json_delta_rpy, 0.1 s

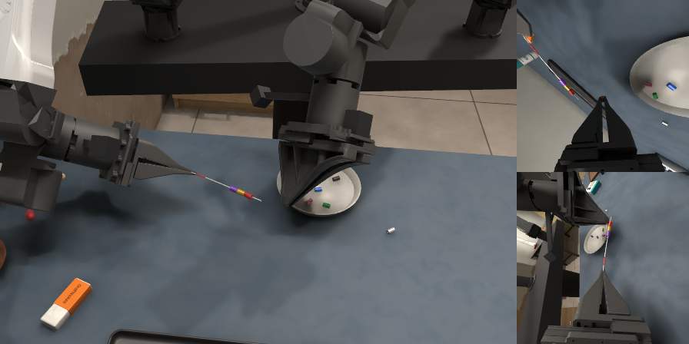R 443 -228 71, -15 86 -49, 64 -29 -71, 0. L 482 -100 62, 67 -19 -72, -42 70 -58, 5. Camera 913 -154 525, -72 3 -70, 3 100 1

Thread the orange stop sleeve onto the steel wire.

{"left": {"position": {"x": -10.7, "y": 4.9, "z": -3.1}, "rotation": {"roll": 5.1, "pitch": 1.5, "yaw": -6.8}, "grip": 0.00}}
